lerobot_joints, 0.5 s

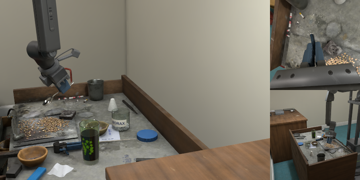R joints 5 88 90 132 33 20, 397 70 558, 41 37 -83, 44 -88 -17, 7. Camera 312 -1017 892, 30 90 -31, 95 -31 0
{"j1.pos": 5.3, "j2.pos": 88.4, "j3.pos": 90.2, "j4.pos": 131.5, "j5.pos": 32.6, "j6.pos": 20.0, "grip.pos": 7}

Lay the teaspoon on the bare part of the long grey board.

{"j1.pos": -14.5, "j2.pos": 91.9, "j3.pos": 78.5, "j4.pos": 89.6, "j5.pos": 14.8, "j6.pos": 77.7, "grip.pos": 0}
